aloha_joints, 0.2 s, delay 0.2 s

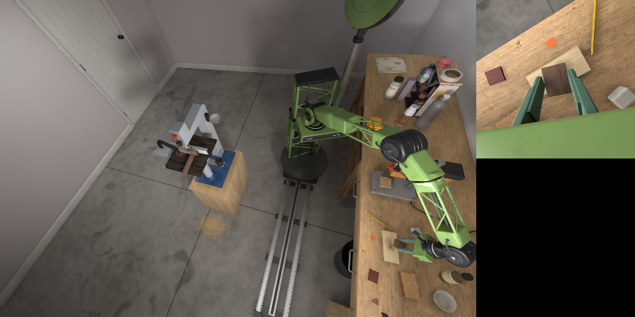R joints -15 56 63 -17 83 -34, 985 176 967, -27 -37 -89, -81 58 0, 42. Torso joints 637. Base. Camera 1105 -467 2181, -53 -11 -84, 6 98 -16
[-0.263, 0.980, 1.093, -0.295, 1.456, -0.592, 0.41, 0.637, 0.000, 0.000, 0.000]

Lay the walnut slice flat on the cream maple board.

[-0.263, 0.991, 1.075, -0.287, 1.468, -0.574, 0.32, 0.637, 0.000, 0.000, 0.000]
